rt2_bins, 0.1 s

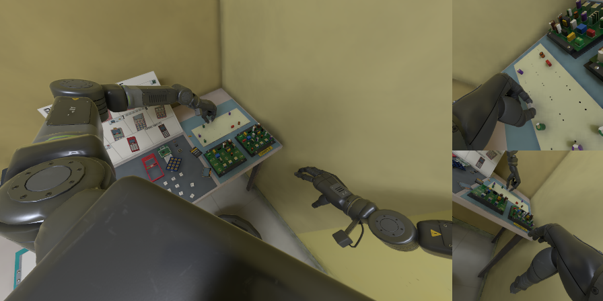R 330 -147 905, 19 23 -95, 63 72 30, 96, tips 15 -12 123, 21 106 124, 4 106 125, -13 107 122, -28 104 102. L 522 350 839, 0 0 -100, -86 50 0, 1, tips 15 -34 124, 16 -56 126, 7 -43 69, -10 -40 61, -21 -40 56. Base. Head 26 57. Camera 59 31 1424, 48 23 -85, 44 -90 0

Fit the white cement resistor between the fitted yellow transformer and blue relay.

0 128 128 128 128 128 128 0 128 128 128 128 128 128 128 128 128 128 128 128 128 128 128 126 126 139 128 128 133 255 128 128 128 128 128 128 128 128 127 128 128 128 128 128 128 128 128 128 128 128
